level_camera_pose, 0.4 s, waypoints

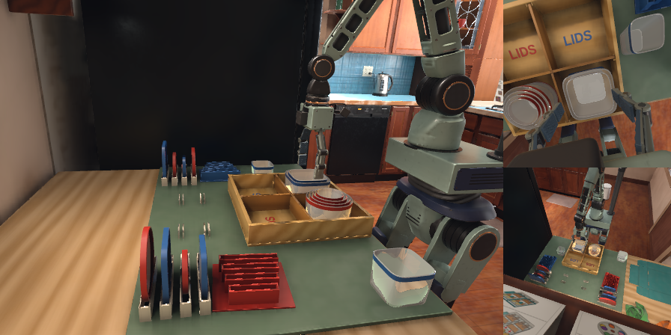R 183 298 908, -1 100 0, -24 0 97, 108. Base. Camera 408, 1 32 95, 100 -4 0
R546574477499600500476500597108 B500500500

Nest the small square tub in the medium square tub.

R553573448499600500437499578108
